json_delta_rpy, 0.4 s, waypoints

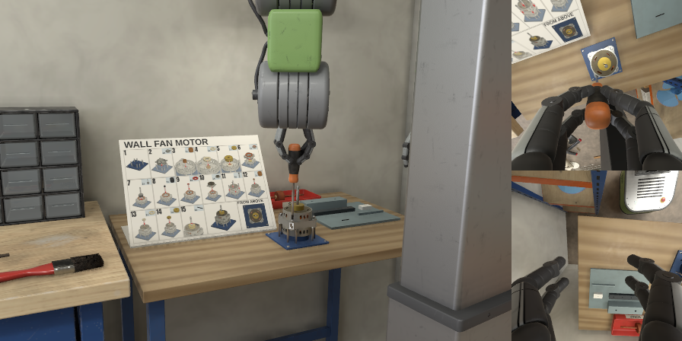R 380 -508 206, 0 1 -100, 5 100 1, 90, tips 18 -53 146, 18 53 147, -18 53 147, -18 -53 147. L 471 -102 235, 0 0 -100, -47 -88 0, 7, tips 19 12 146, 18 -11 146, -18 -10 145, -18 12 145. Base. Camera -458 600 423, 83 -52 -19, -53 -85 1

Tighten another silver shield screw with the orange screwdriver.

{"right": {"position": {"x": -0.1, "y": 0.1, "z": 0.0}, "thumb": {"thumb_x": 0.4, "thumb_y": 0.3, "thumb_z": 0.0}, "index": {"index_x": 0.0, "index_y": 0.2, "index_z": -0.1}, "middle": {"middle_x": 0.0, "middle_y": 0.9, "middle_z": -0.2}, "ring": {"ring_x": 0.0, "ring_y": -0.2, "ring_z": -0.2}}, "left": {"position": {"x": 0.0, "y": -0.4, "z": 14.0}, "rotation": {"roll": 0.0, "pitch": 0.0, "yaw": 34.8}, "grip": 0.00, "thumb": {"thumb_x": -1.7, "thumb_y": -9.1, "thumb_z": -3.6}, "index": {"index_x": 4.0, "index_y": 18.0, "index_z": -7.9}, "middle": {"middle_x": 4.0, "middle_y": 16.3, "middle_z": -7.3}, "ring": {"ring_x": 4.0, "ring_y": -20.8, "ring_z": -10.1}}, "base": {"forward": -0.2, "left": 0.1, "turn_left": 0.0}}
